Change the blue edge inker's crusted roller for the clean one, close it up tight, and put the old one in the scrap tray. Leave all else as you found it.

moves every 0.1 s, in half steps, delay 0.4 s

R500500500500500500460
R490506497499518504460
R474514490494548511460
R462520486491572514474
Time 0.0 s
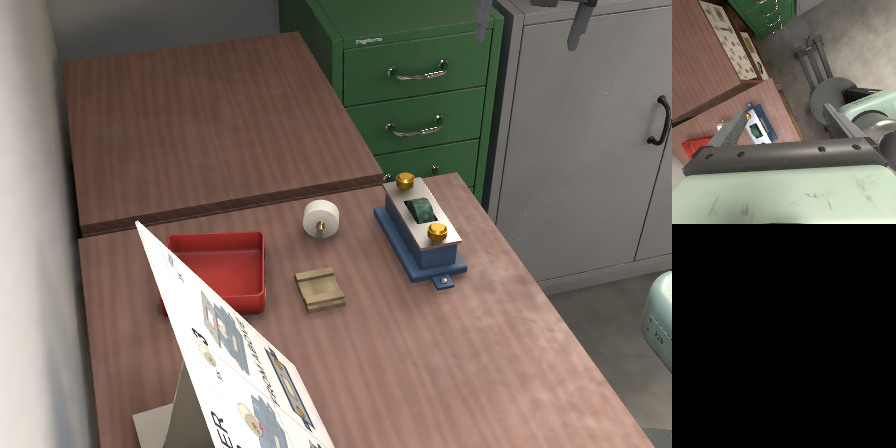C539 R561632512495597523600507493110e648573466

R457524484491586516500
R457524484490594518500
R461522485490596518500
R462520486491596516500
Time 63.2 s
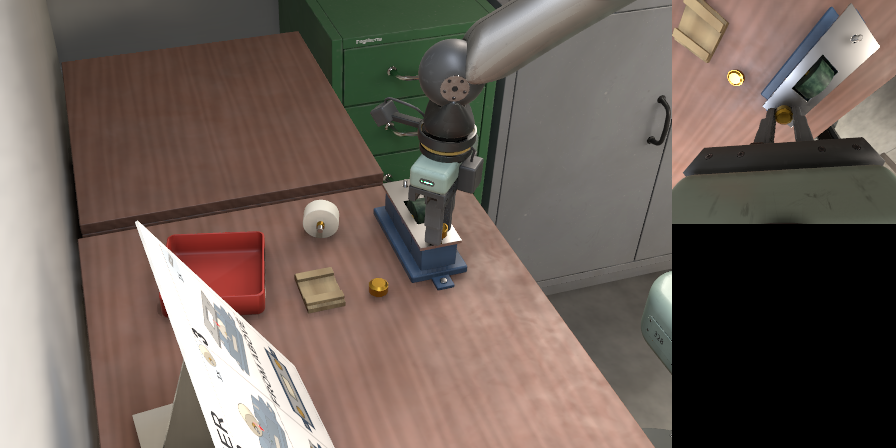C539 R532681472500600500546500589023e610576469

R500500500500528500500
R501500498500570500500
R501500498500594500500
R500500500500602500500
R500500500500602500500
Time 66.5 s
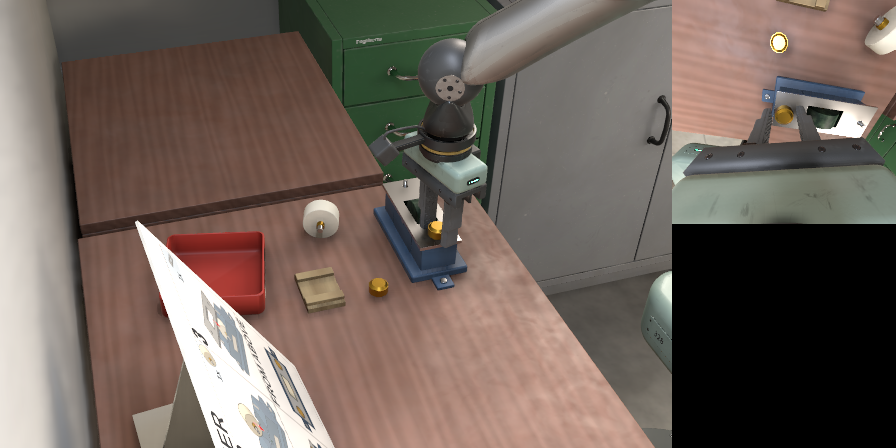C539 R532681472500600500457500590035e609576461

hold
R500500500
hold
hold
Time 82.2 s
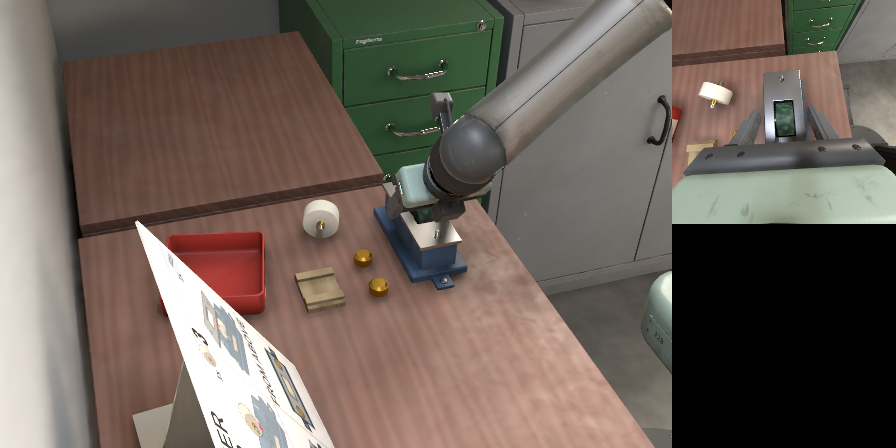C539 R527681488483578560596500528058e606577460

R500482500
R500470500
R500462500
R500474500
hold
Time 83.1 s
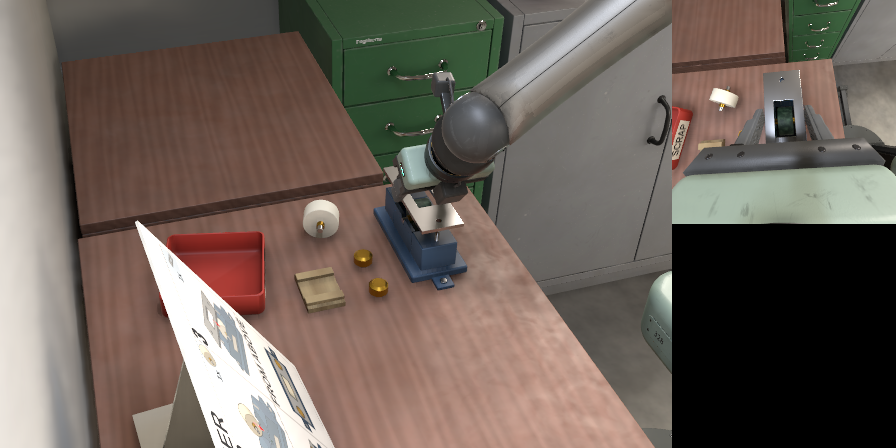C539 R527675488483579559596500528058e610576461

R501482437500488500500
R501490416498484499500
R504496403498480499500
R503498398498476499500
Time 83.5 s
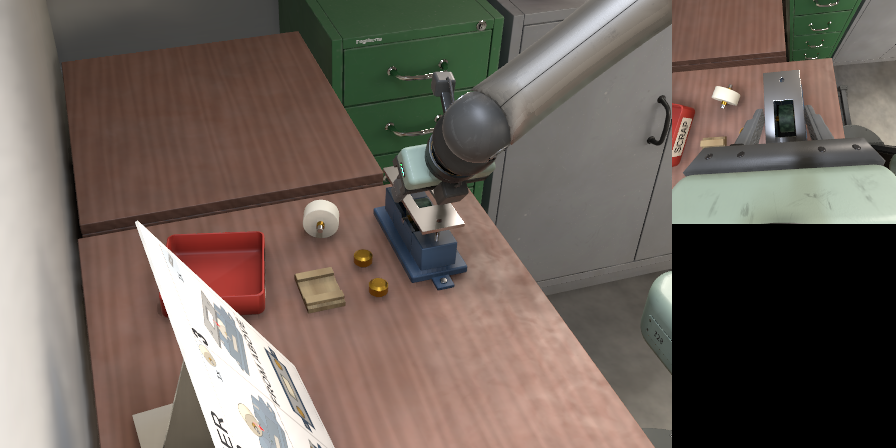C539 R527674487482579559596500529058e611575461

R503500398498474499500
R502500400500474500500
R502510402500474500500
R502526406500476500500
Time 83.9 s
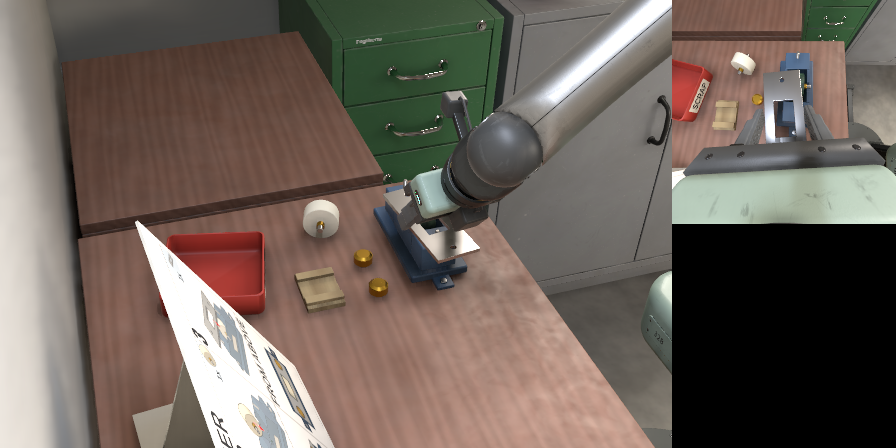C539 R527671467474579555591500542058e614575458

R501554429501478503500
R501578458501480503500
R502578482500484500500
R502566494500490500500
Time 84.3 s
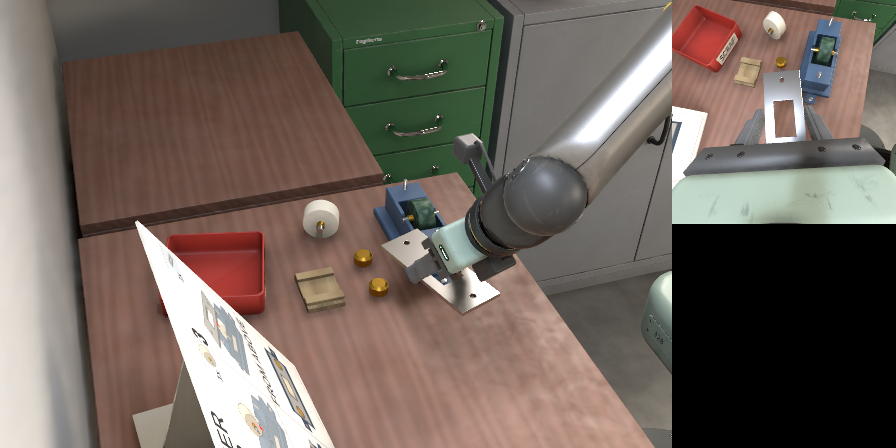C539 R528673445464579549581500559058e614575455

R501546498
R500526500
R501510503
R502502501
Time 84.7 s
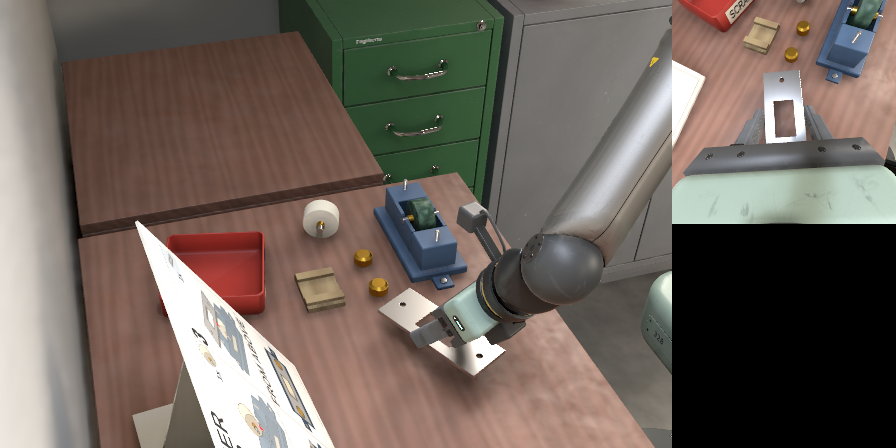C539 R528689436457579545572500569058e605578449

hold
R500500500
R500502500500500500515
hold
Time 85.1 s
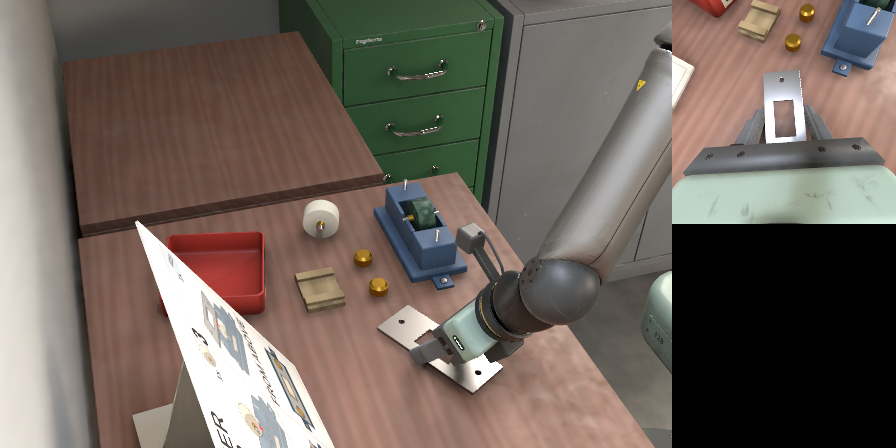C539 R528694436457578544571500570058e601580447

hold
hold
R497498501
R497482501
R499462502500500500474
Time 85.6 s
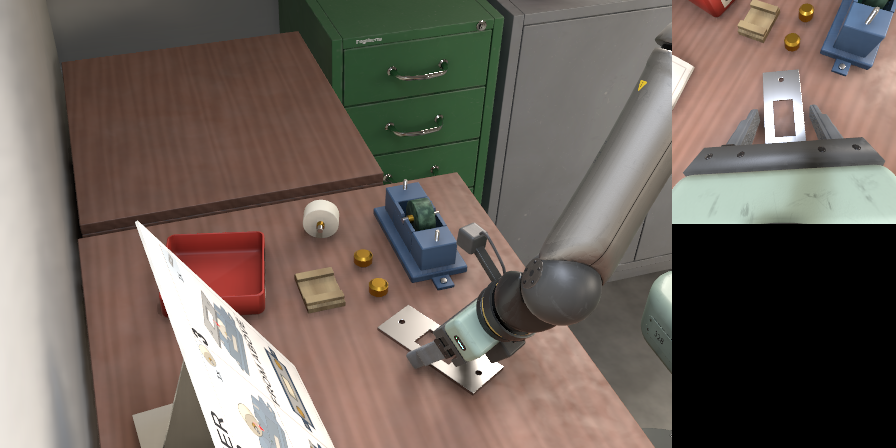C539 R528694436457578544571500570072e601580447

R501442503500504500500
R499428508500508500500
R498424525498512499500
R500430546499518497500
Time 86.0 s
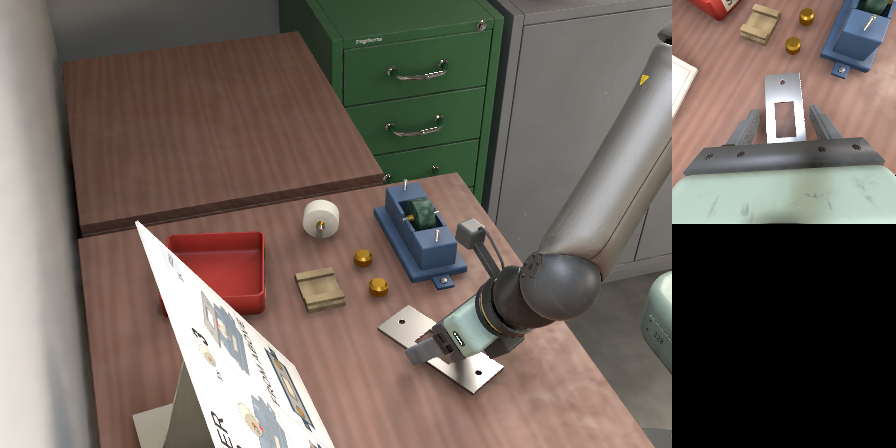C539 R528692436457578544571500570073e602580447

R499456571499522497500
R498482585498524499500
R496496593500524500500
R498500594500524500500
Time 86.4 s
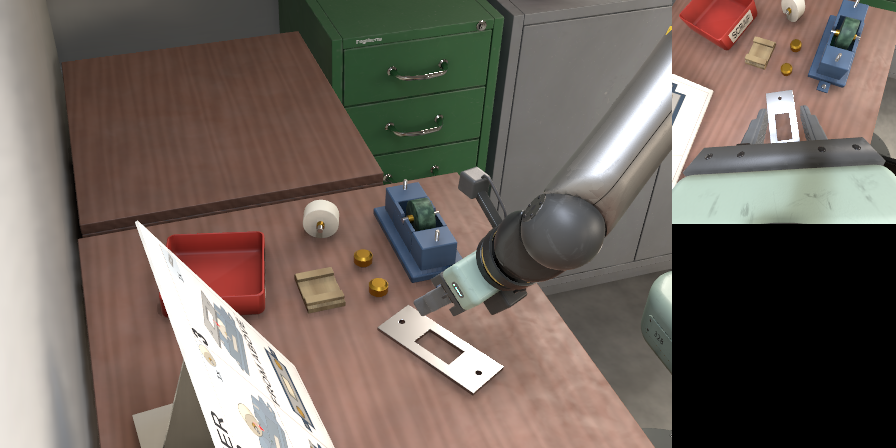C539 R528676440460579546576501565047e611576452

R498502594500524500500
R498500592502524501500
R497500589502522501500
R497500583502518501500
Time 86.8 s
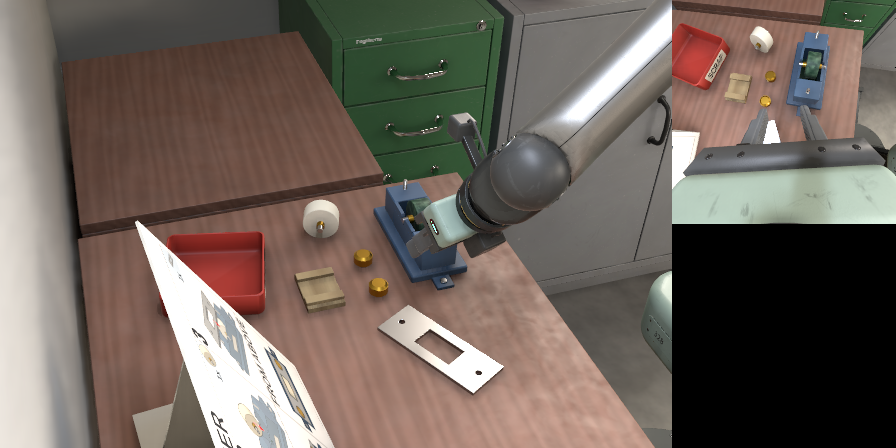C539 R528671457468580551585500552047e615575457

R498500566502514501500
R499500550502510501500
R500500527
hold
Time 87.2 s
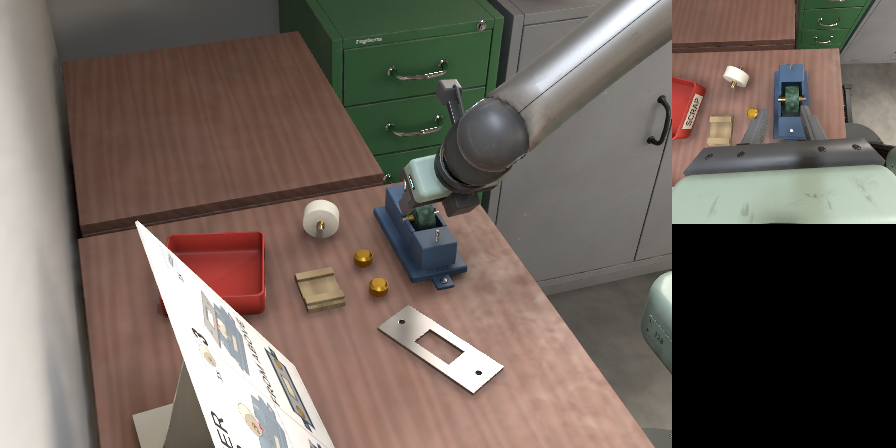C539 R527672480479580557594500534047e614575460

hold
hold
R500500500
R500510500
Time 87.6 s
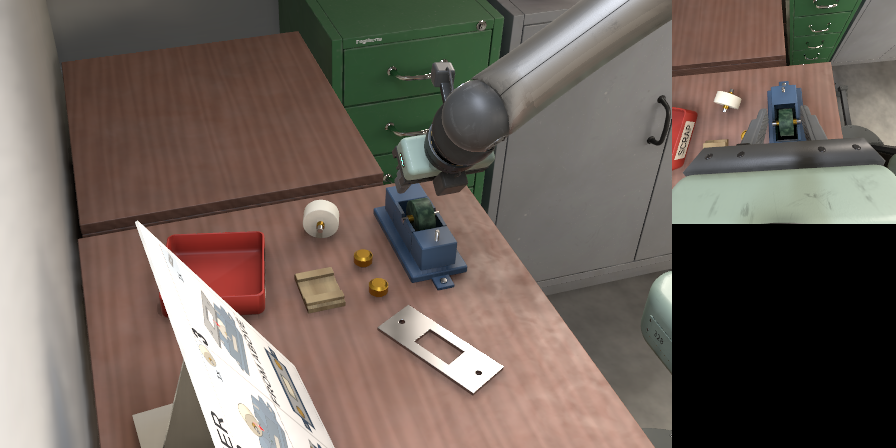C539 R527672489482579559596500528047e612575461

R500528500
R500540500
R500540500
R501528498
R500512500
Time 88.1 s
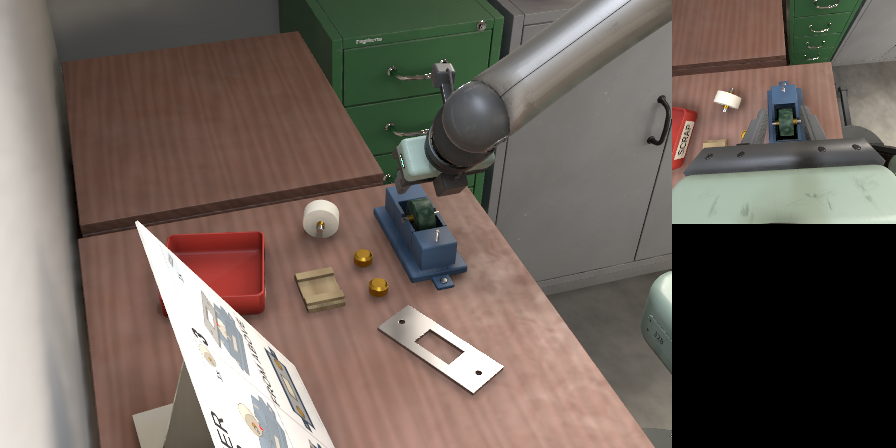C539 R527672488482579559596500529047e611575461

hold
R500500500500502500500
hold
hold
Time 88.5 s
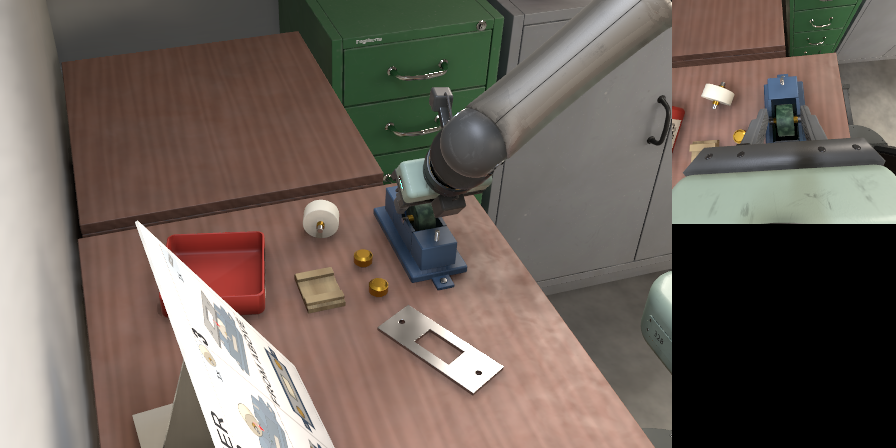C539 R527680488482579559596500529047e607577460

R500500500500500500460
R500500500500500500460
R500500500500500500460
R500500500500500500490
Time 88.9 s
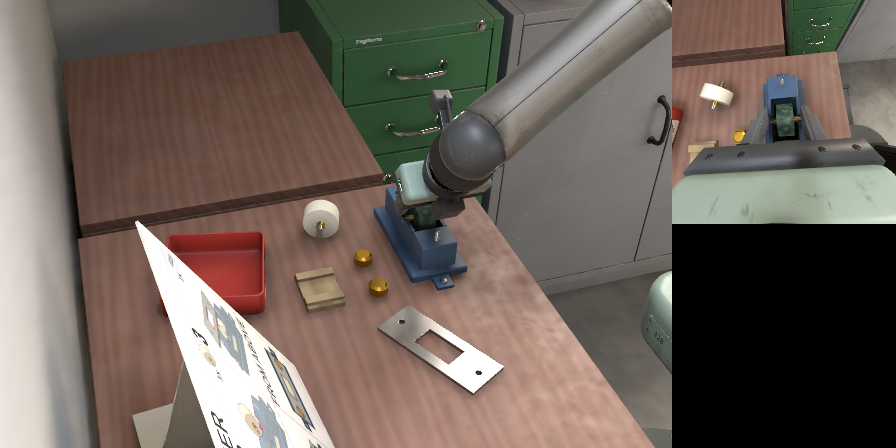C539 R527681488483579559596500528047e606577460

R500496500500500500490
R500490500500500500490
R500480500
R500474500
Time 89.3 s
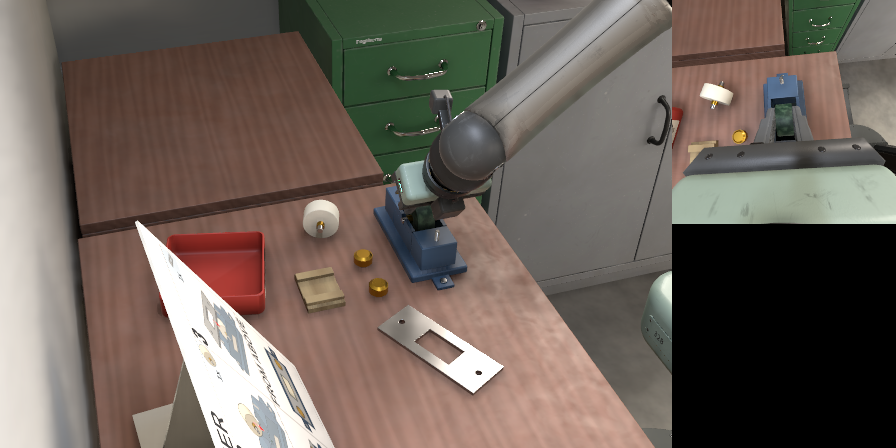C539 R527681488483579559596500528023e606577460

R500466500
R500458500
R500464500
R500484500
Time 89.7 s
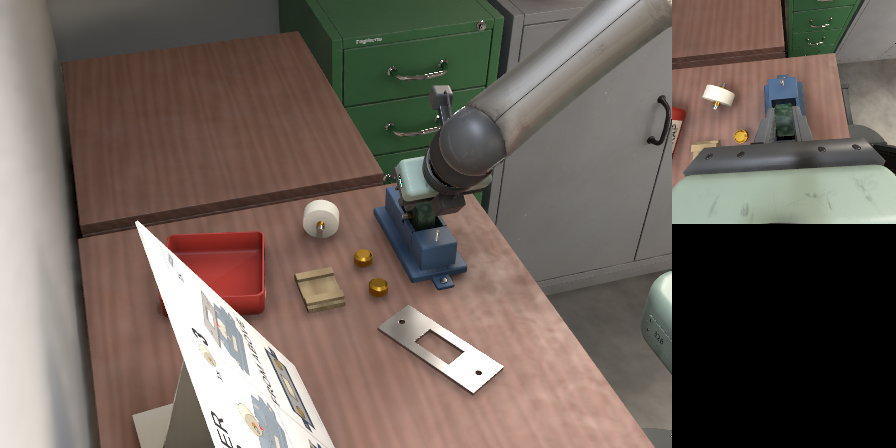C539 R527678488483579559596500528023e608576461

hold
hold
R489482496500496500500
R473466492498490499500
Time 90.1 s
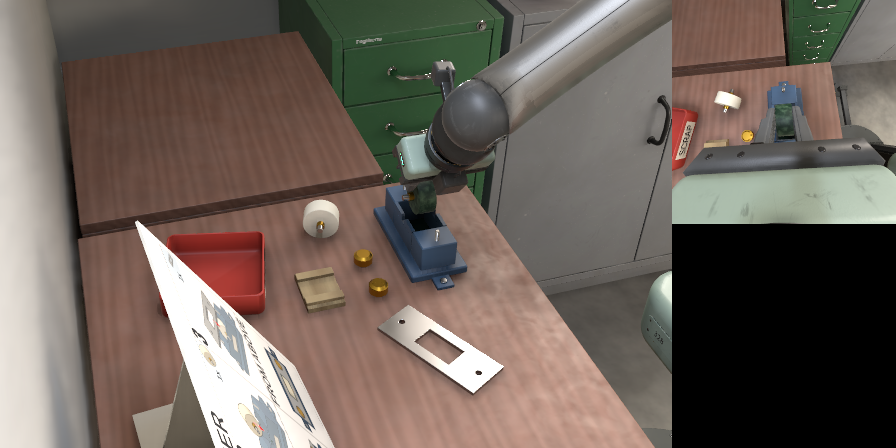C539 R527671488483579559596500528023e612575461

R447472481496482499500
R422484473496474499500
R407494469498468499500
R405498470497464501500
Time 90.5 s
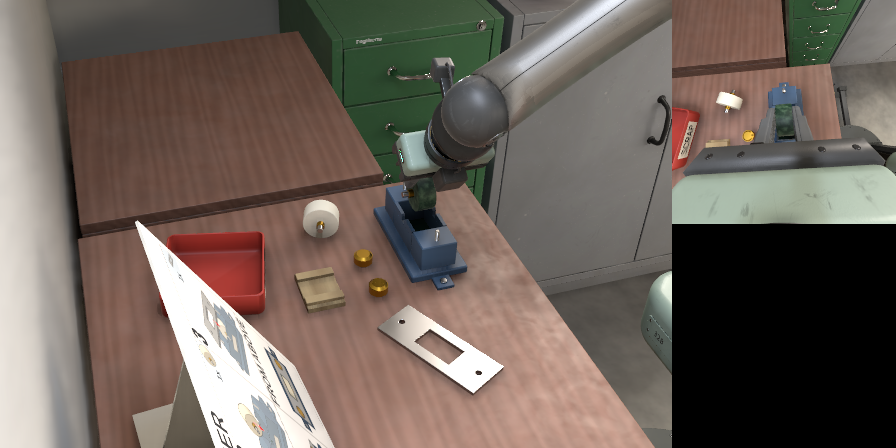C539 R526669488482579559596500529023e613575461

R403500469497462503500
R403498467499460504500
R401500467501458504500
R401500467502458507500
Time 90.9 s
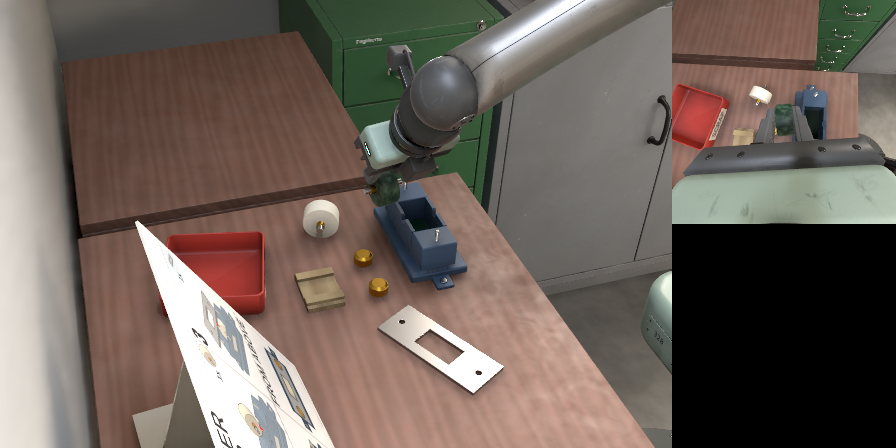C539 R510665483473581553589500546023e607577461

R403500467504460508500
R403500467506462508500
R405508470506464508500
R413518470506466508500
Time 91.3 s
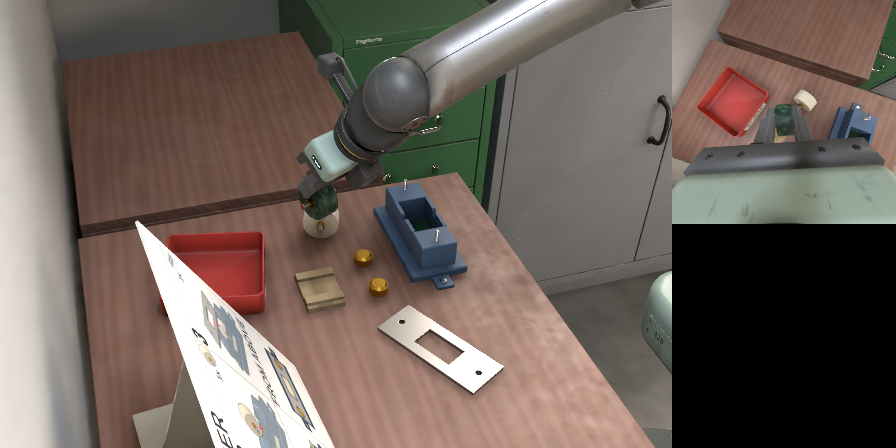C539 R492664476460581543574501567023e596581461

R438534478506474508500
R464544489506482508500
R485532493503490505500
hold
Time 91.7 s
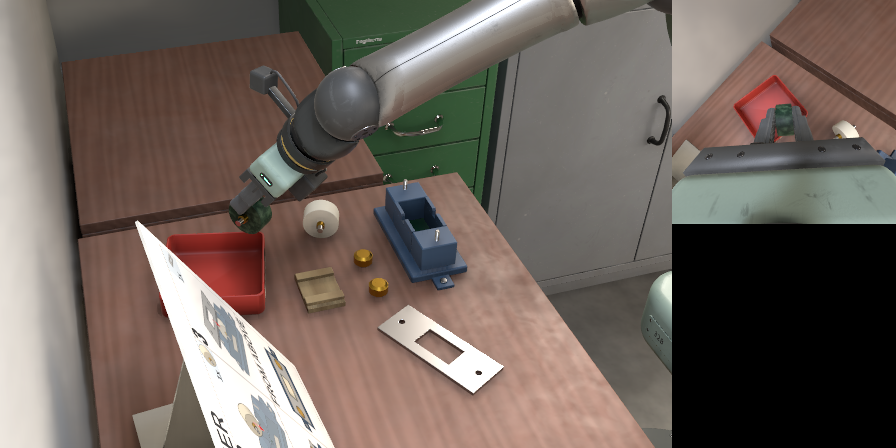C539 R468665468443577530548501588023e584587462

hold
hold
R499516502
R499532502
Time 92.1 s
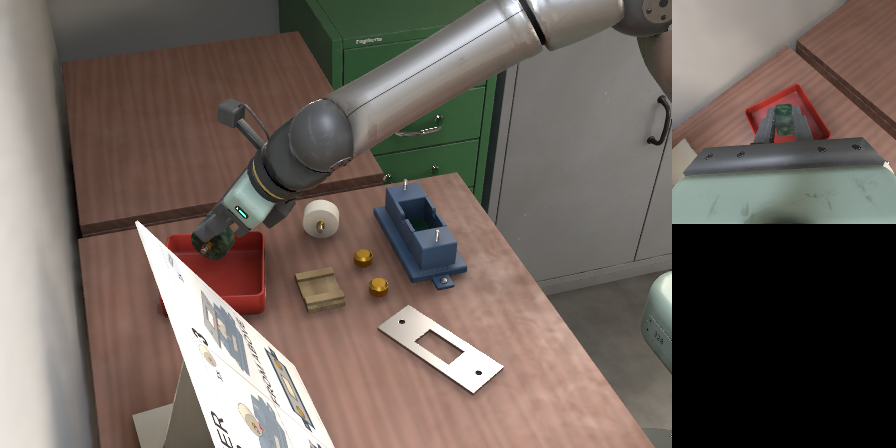C539 R458673465436573524535500594023e577592462

R500542500
R500542500
R500536500
R501522498
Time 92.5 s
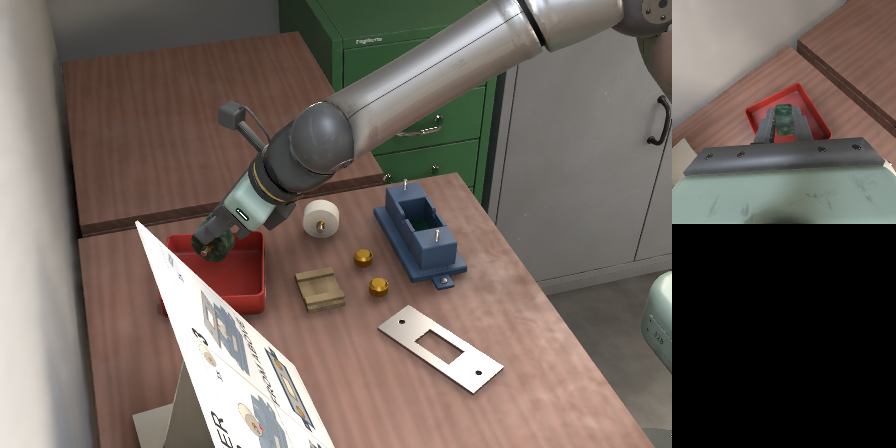C539 R458674465436573524535500594023e577592462

R502510501
hold
hold
hold
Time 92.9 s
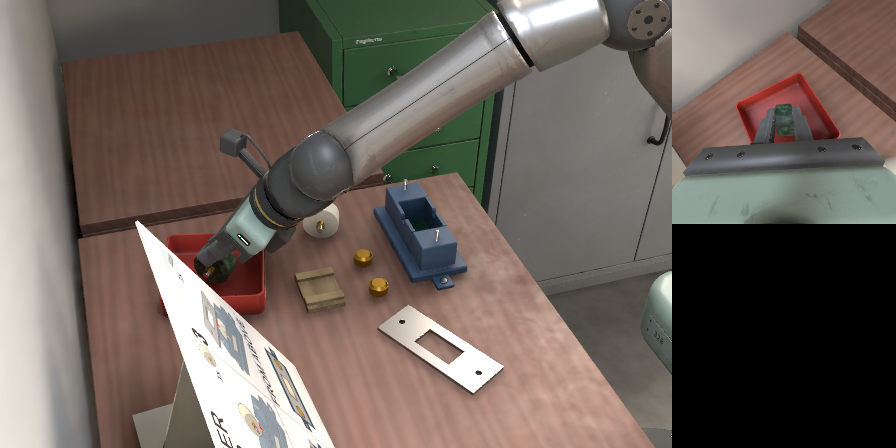C539 R458683465436573524535500594023e574595459

R500500500500500500517
hold
hold
hold
R500488500
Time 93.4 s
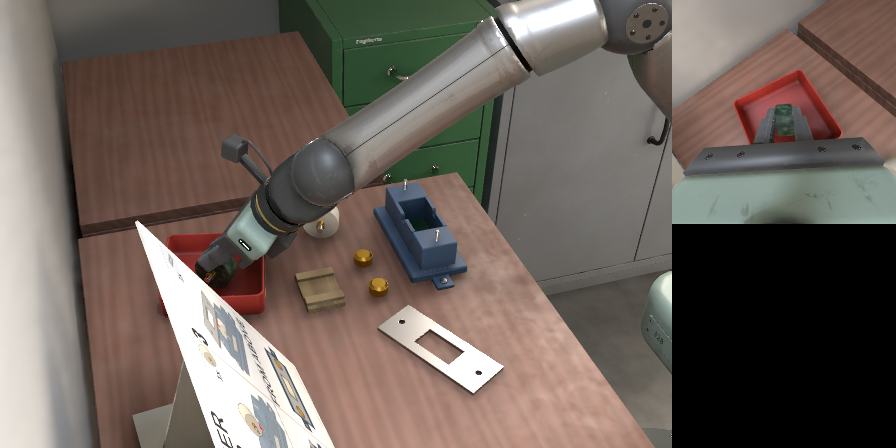C539 R458684465436573524535500594023e573595459

R500468500
R510450507500496500510
R528442524501492498500
R549450538499488496500
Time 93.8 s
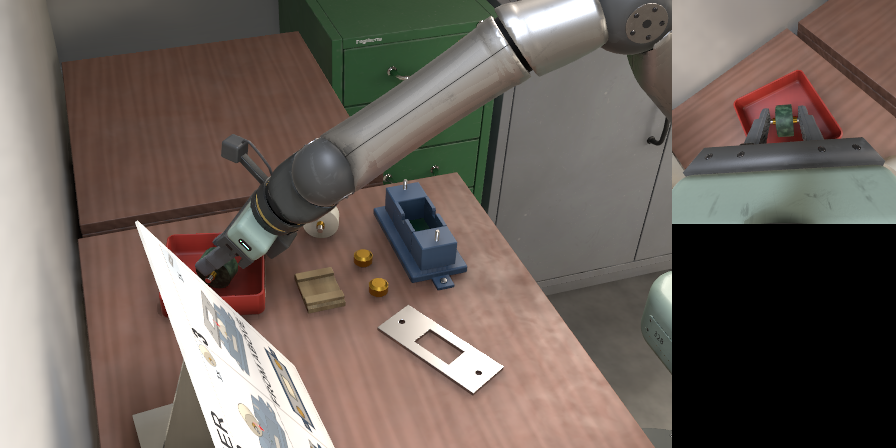C539 R458684465436573524535500594040e573595459

R567474553499482496500
R577492560499480497500
R579500561499478497500
R576504560499478496500
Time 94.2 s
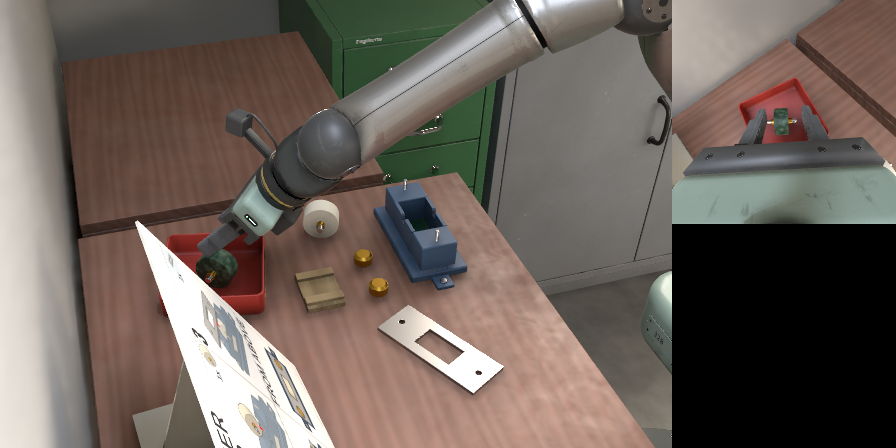C539 R461675468435573522532500595050e579591463

R574508559499480497500
R564516550499484497500
R544528535499488497500
R524532518498490499500
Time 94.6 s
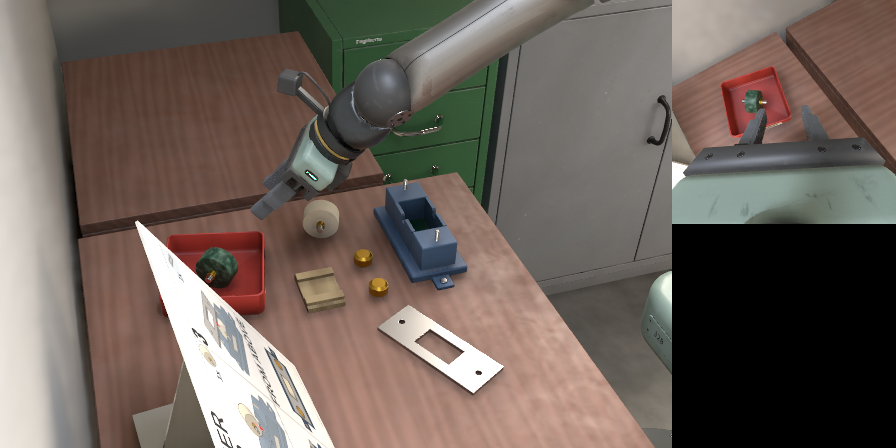C539 R477671480434575512518500598050e594582475

R510518507
hold
hold
hold
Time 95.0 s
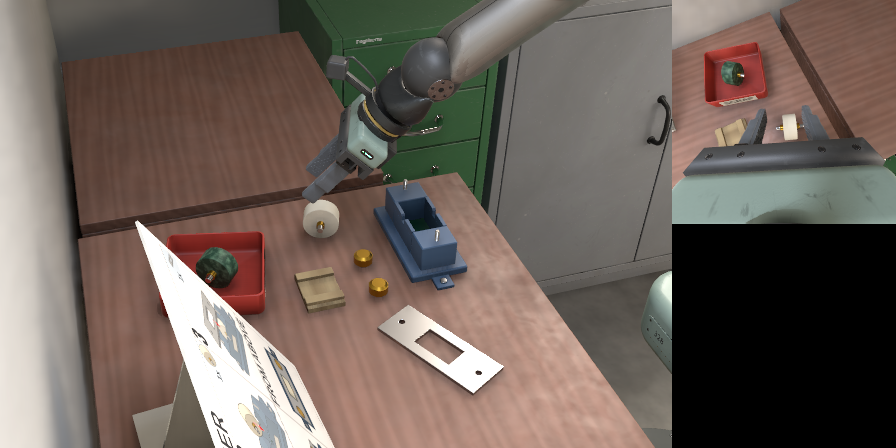C539 R490673490435576505507499600050e604580487

R497520501500502500500
R497540501
R498542499
R500530500
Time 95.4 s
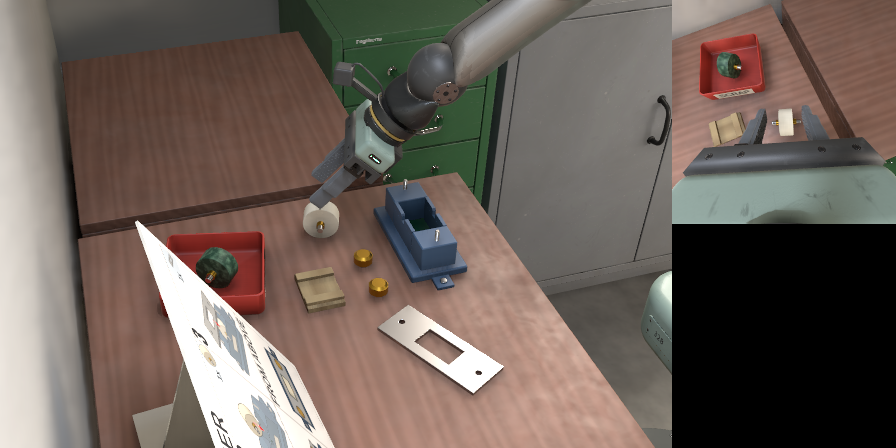C539 R492677491435576502503500600050e605581489

R500516500
R502506501
hold
hold
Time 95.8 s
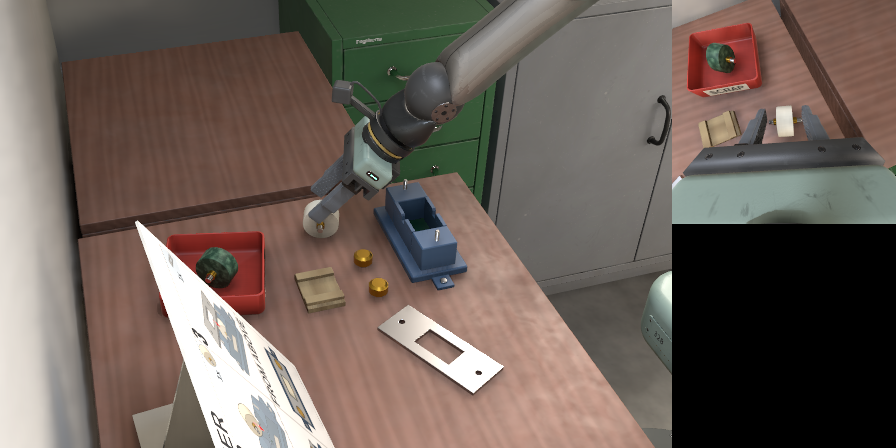C539 R491684492435576502504500600050e600582488

R498500499500500500460
R498500499500500500460
R500500500500500500460
hold
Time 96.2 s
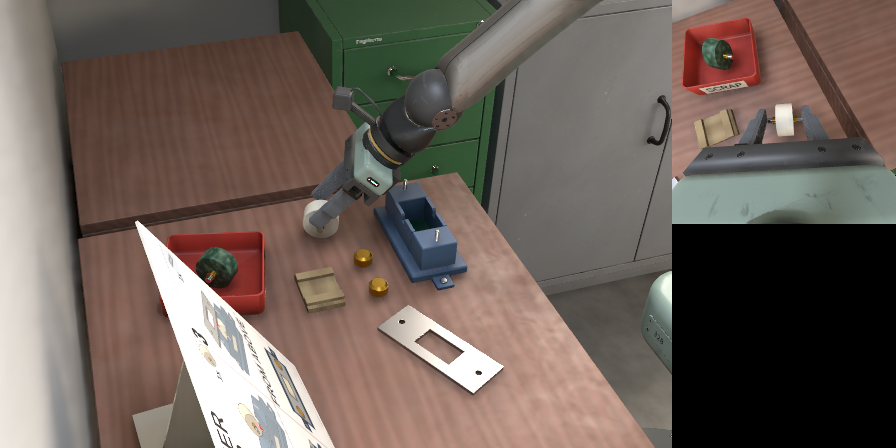C539 R492686492435576502504500600050e599582487

R500496500
R500478500
R502456501501504498500
R506434500498516493500e537486501
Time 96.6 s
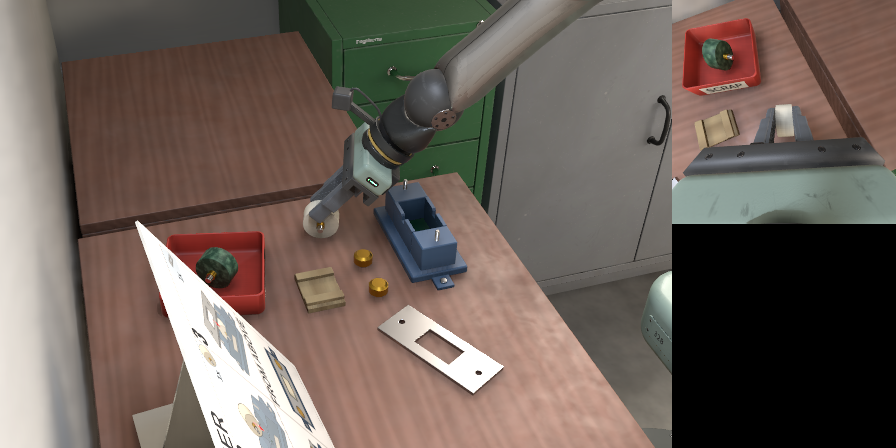C539 R491686492434575502504500600023e599583487

R511420497493532487500
R529420501492550485500
R549434492494562486500
R566458491495568488500
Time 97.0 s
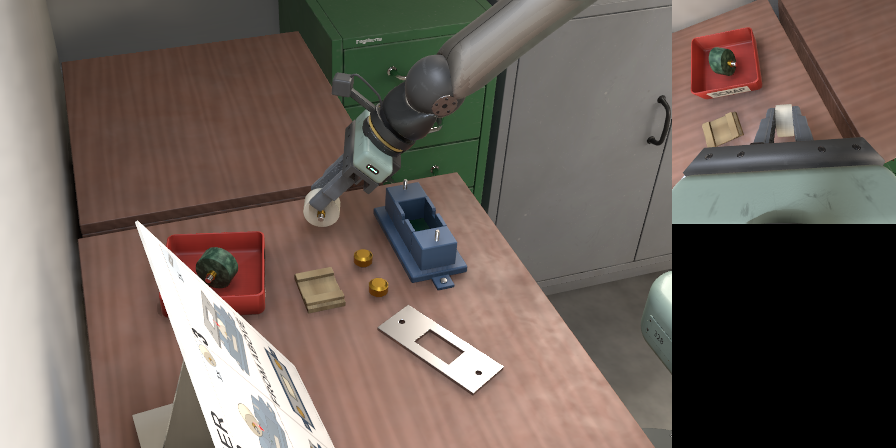C539 R492679492436577504507500600023e602581487

R578484493499570489500
R583498495504570495500
R584502493507570498500
R582518492510566501500
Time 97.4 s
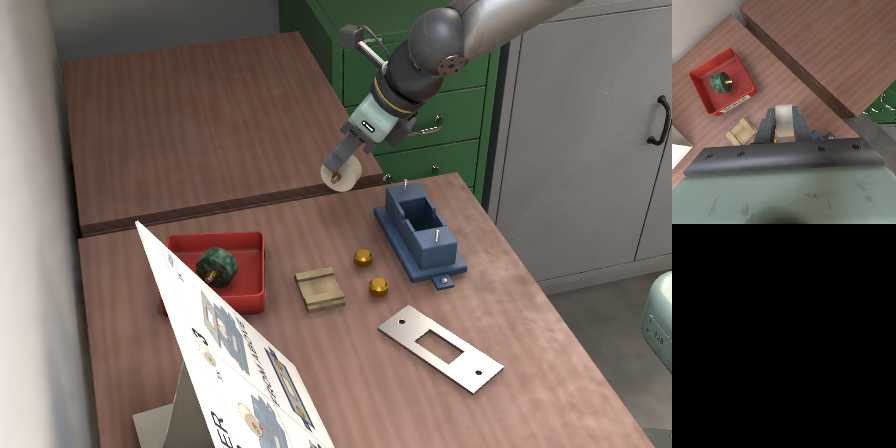C539 R500663491449583523545503589023e611576478

R573534494513560506500
R547544496511544506500
R520544498506526502500
R504530499502512501500
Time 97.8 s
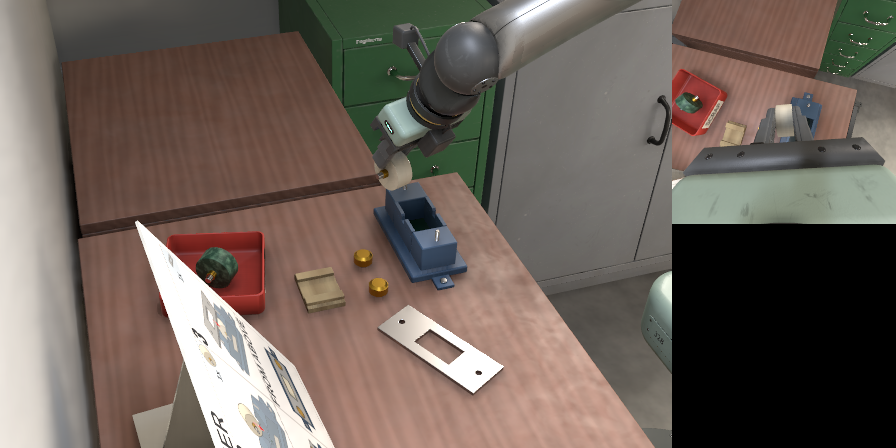C539 R516662489468584544580500559023e616574469

hold
hold
hold
R502516501
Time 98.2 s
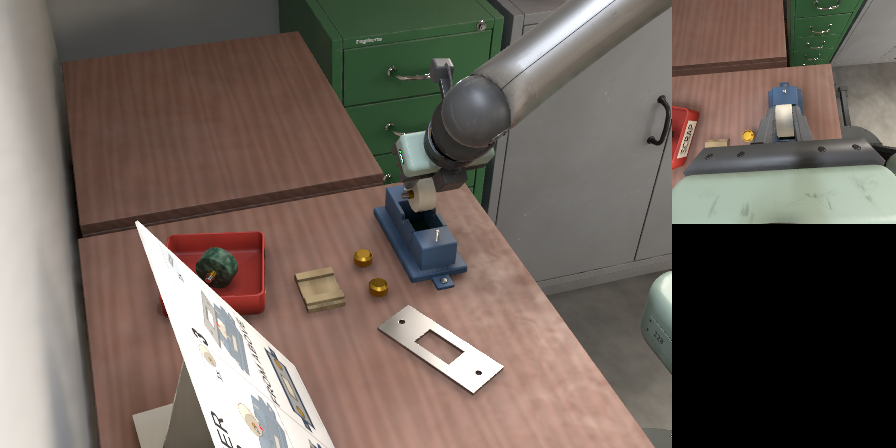C539 R526670489482579559596500529023e612575468

R502530501
R500532500
R500524500
R500518500
R500514500
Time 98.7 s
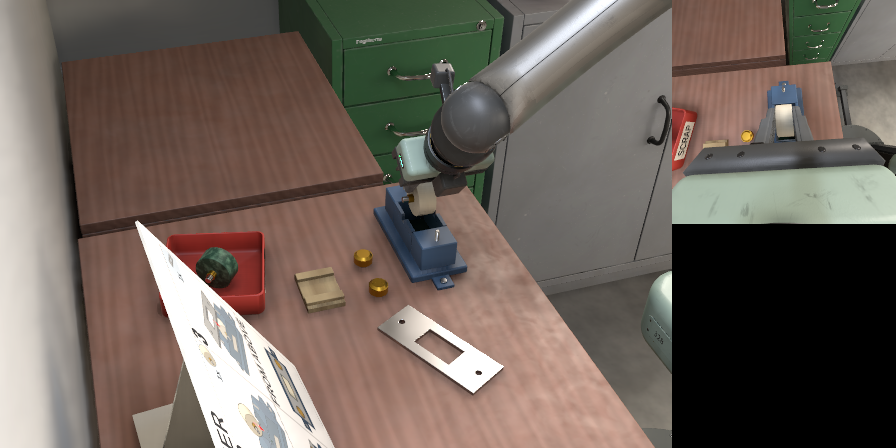C539 R527672488483579559596500528023e610576469

R500512500
R500512500
hold
hold
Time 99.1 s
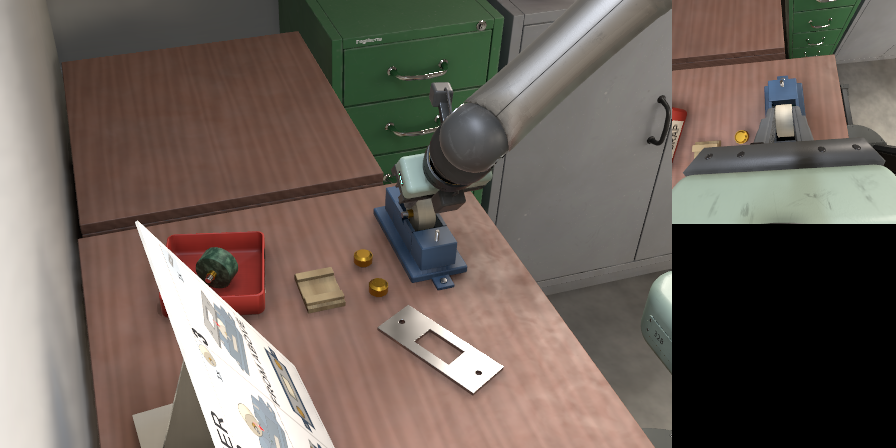C539 R527679489483579559596500528023e606577470

R500502500501500498515
hold
hold
hold
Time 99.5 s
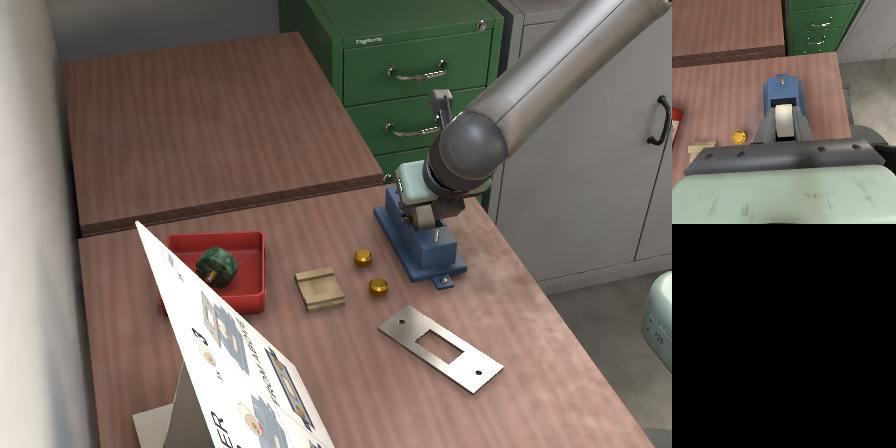C539 R527681489483579559596500528023e605577470

R500496500
R500482500
R499466496500498500538
R500458475500494500500
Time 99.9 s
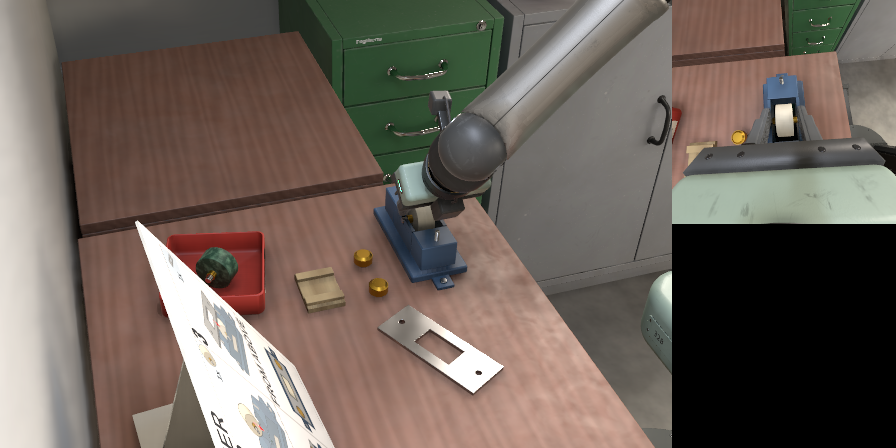C539 R527681489483579559596500528038e605577470

R502460448498490499500
R503474425498484499500
R502490413498480499500
R502498408498478499500
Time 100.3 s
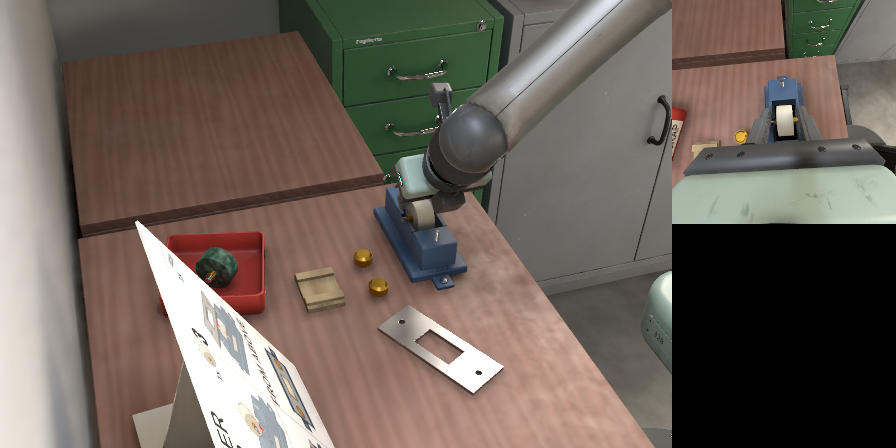C539 R527677488483579559596500529047e607576469

R502500406500478500500
R502500406500476500500
R502502406500476500500
R502508408499476502500
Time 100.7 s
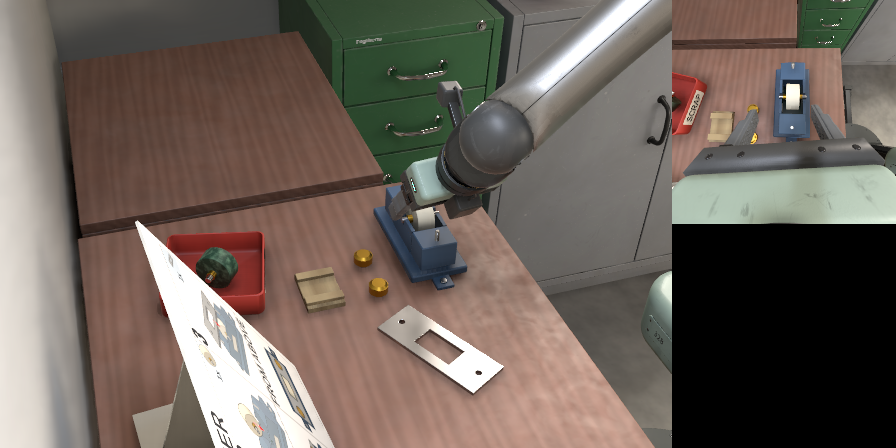C539 R527671476478579556593500537076e612575465

R500518412499478502500e473508493
R502540434502480501500
R501562456502482501500
R502562475500486500500
